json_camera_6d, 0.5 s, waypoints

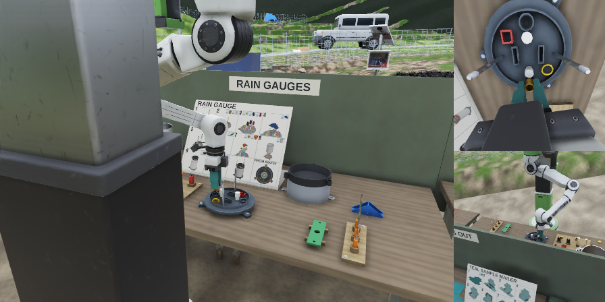R -41 125 1127, 1 95 33, -30 31 -90, 19. Base. Camera 548, 0 -95 -33
{"arm": {"position": [-0.041, 0.125, 1.127], "rotation": [0.955, 0.091, -0.281, -0.295, 0.313, -0.903], "gripper": 0.019}, "base": [0.000, 0.000, 0.000]}

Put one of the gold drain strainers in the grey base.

{"arm": {"position": [-0.042, 0.134, 1.130], "rotation": [0.956, 0.091, -0.280, -0.295, 0.313, -0.903], "gripper": 0.012}, "base": [0.000, 0.000, 0.000]}
